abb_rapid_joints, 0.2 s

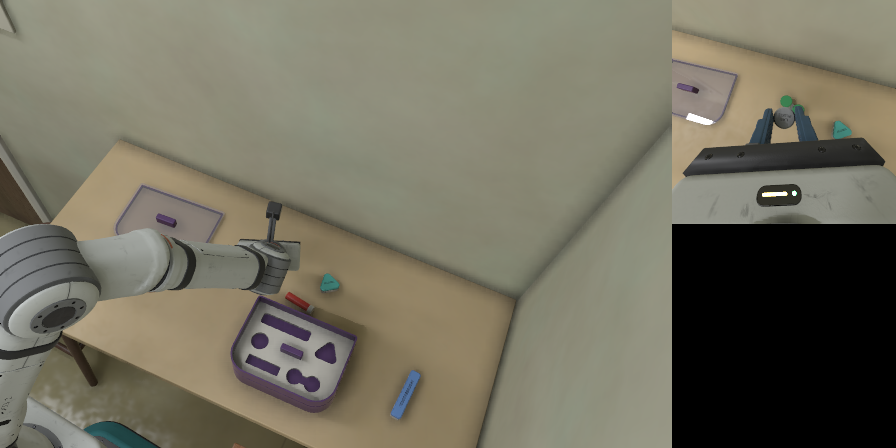R joints 27 27 112 65 33 71, 616 -160 121, 55 28 -78, 46 -89 1, 31. Torso joints 505. Base. Camera 138 -457 1140, 49 18 -85, 47 -88 9
MoveAbsJ [27.2,27.3,112.1,65.2,33.5,71.0], vmax, fine, tool0;
g_MoveTo 30.7;
Set_torso [504.8];
Set_base [0.0,0.0,0.0];

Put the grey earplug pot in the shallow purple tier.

MoveAbsJ [32.0,23.0,119.5,68.4,32.8,66.4], vmax, fine, tool0;
g_MoveTo 0.0;
